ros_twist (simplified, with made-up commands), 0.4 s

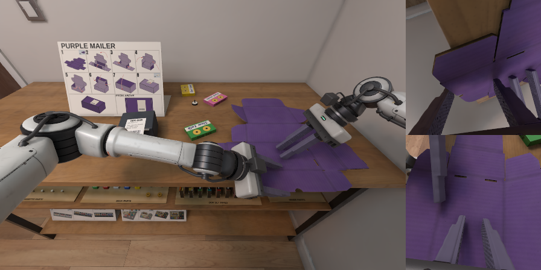R 527 -226 19, -3 53 -85, 100 8 2, 29. L 419 -191 13, 22 -81 -54, 96 9 25, 71. Base. Head 6 43. Camera 151 9 419, 73 7 -68, 10 -99 0

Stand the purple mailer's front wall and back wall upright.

right_twist: {linear: {x: 0.000, y: 0.000, z: 0.000}, angular: {x: 0.00, y: 0.00, z: 0.00}}
right_gripper: {position: 0.030}
left_twist: {linear: {x: 0.020, y: 0.002, z: 0.076}, angular: {x: 0.01, y: 0.02, z: 0.00}}
left_gripper: {position: 0.040}
cmd_vel: {linear: {x: 0.000, y: 0.000}, angular: {z: 0.000}}
head: {pan: 0.00, tilt: 0.00}
